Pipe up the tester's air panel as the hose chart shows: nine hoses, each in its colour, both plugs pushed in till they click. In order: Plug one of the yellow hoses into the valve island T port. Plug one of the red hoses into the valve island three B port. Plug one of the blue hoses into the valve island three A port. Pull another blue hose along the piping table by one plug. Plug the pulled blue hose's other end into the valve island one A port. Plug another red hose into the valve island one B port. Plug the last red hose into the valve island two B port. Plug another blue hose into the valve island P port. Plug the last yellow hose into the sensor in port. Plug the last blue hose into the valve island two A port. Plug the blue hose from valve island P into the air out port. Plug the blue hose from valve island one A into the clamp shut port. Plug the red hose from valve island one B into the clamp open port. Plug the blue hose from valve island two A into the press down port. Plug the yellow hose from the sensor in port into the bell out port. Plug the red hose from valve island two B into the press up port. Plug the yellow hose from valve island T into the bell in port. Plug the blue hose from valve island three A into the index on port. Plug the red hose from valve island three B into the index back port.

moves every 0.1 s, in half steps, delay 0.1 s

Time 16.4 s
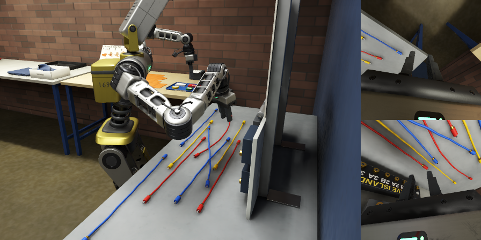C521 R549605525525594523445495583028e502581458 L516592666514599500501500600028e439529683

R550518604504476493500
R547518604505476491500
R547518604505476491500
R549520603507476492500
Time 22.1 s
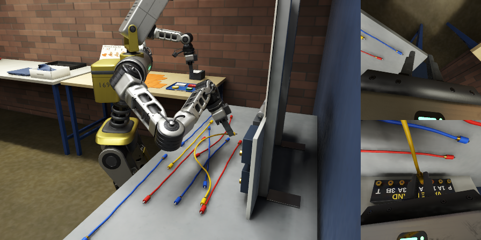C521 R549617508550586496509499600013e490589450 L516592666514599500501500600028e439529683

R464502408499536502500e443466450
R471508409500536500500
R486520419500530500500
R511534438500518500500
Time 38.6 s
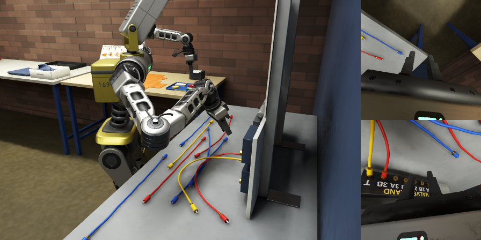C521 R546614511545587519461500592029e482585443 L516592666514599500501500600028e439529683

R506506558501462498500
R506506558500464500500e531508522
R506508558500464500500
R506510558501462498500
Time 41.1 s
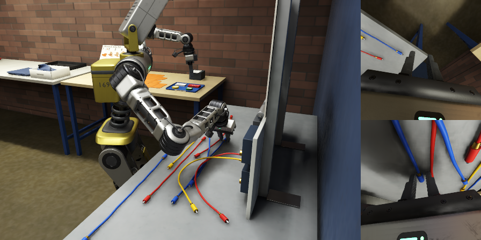C521 R549639542525586544413500549022e493598460 L516592666514599500501500600028e439529683

hold
hold
hold
R500498500500502500500
R500476497500506500500
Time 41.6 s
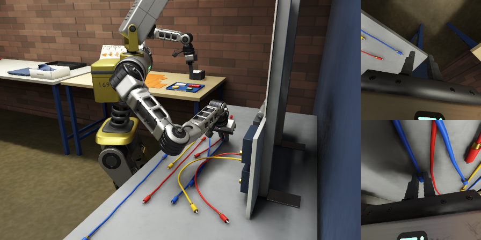C521 R549639542525586544413500550012e493598460 L516592666514599500501500600028e439529683

R501454493500510500500
R502446486500522500500
R501452480500532500500
R501460477500536500500
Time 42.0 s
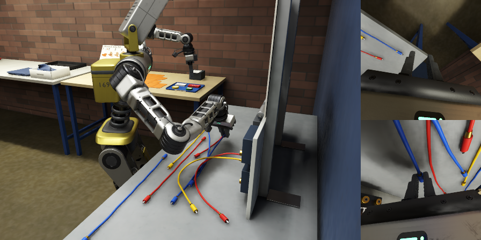C521 R549630540530586540420500560012e494596458 L516592666514599500501500600028e439529683

R501466474500536500500
R501468472500538500500
R501472472500538500500
R501478469500536500500
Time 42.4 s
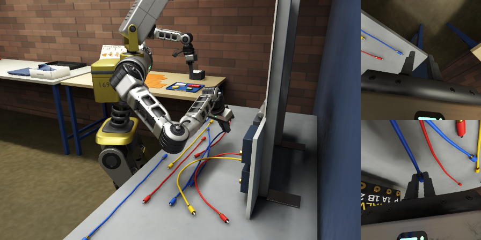C521 R550623534540586531439500580012e493595457 L516592666514599500501500600028e439529683

R499482465499536502500
R499486462499538502500
R499488462500538500500
R497490461500538500500
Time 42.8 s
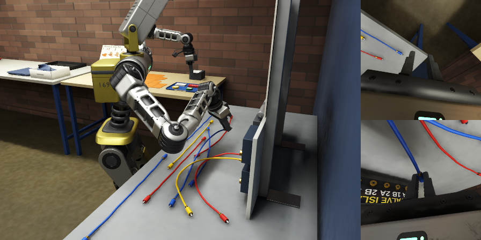C521 R550619527547586519463500593012e492594456 L516592666514599500501500600028e439529683

R496492459500536500500
R497494458500536500500e495492490
R497496455500538500500
R495498456499538502500
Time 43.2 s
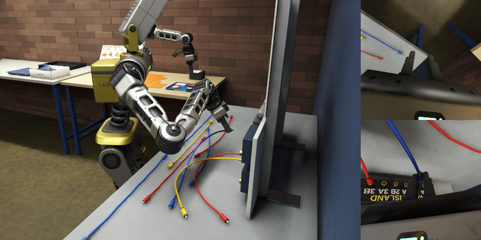C521 R549617519550586507486500599012e491594454 L516592666514599500501500600028e439529683

R495500456499536502500
R495500454500536500500
R497502452498538499500
R501506450500538500500
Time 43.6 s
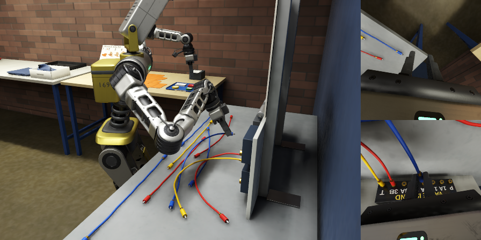C521 R548617508549586492518500598012e489593452 L516592666514599500501500600028e439529683

R508512451500536500500
R520526456499526502500
R531536464499516502500
R534538473500508500500
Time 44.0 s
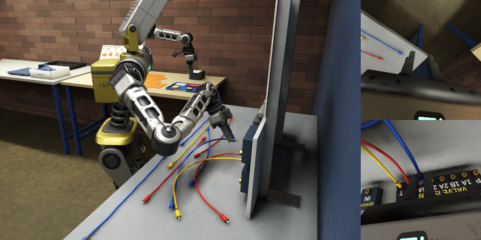C521 R551621498546587480539500592012e487594452 L516592666514599500501500600028e439529683

R529532485
R517520493
hold
hold
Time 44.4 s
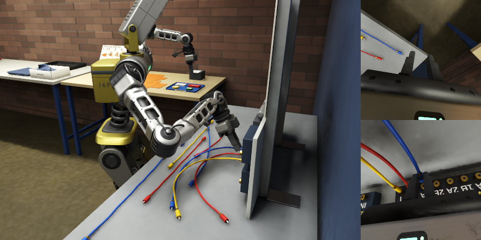C521 R556627495545587479541500591012e486595452 L516592666514599500501500600028e439529683

hold
R508498494
R518498489
R522500487502500501500
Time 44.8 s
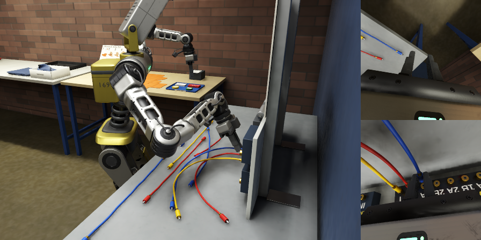C521 R557627494546587479541500591012e486595452 L516592666514599500501500600028e439529683

R520500489
R518500492
R514500493
R514500493
